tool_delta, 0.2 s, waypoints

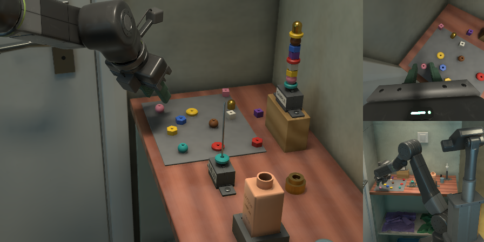R -47 558 1035, 33 82 46, 82 0 -58, 32. Camera 1468, 0 51 86, 100 0 0

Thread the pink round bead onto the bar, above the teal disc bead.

R495500514
